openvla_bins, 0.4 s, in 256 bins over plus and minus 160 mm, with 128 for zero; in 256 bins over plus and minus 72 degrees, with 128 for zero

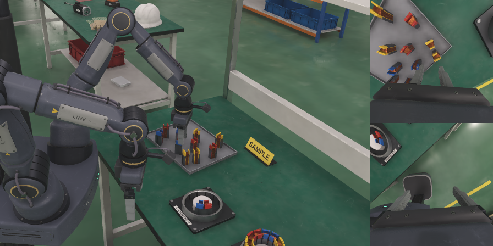R -128 195 1058, -4 86 51, -5 51 -86, 110. L -10 59 1598, -4 86 51, -25 49 -84, 37. Base. Camera 980, 4 -86 -51

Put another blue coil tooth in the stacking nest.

128 128 128 128 128 128 255 121 116 165 128 128 128 86 128 128 128
